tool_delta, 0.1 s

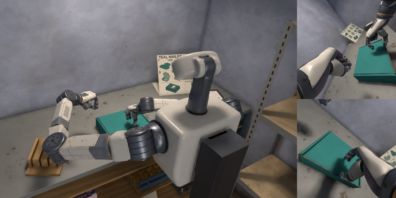R -24 966 1267, -6 99 8, -52 -10 85, 46, tips 15 16 124, 23 77 125, 6 77 125, -10 40 66, -21 39 60. L -228 876 1254, 24 91 35, -50 42 -76, 0, tips 15 -41 124, 24 -50 125, 7 -50 125, -9 -42 60, -21 -40 54. Base. Camera 1923, 4 54 84, 100 -8 0

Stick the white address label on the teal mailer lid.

R500501482500500500485t500508499i500496499m500496499r500501499l500500499 L501482460t500497499i499502499m500502499r500500500l501501501
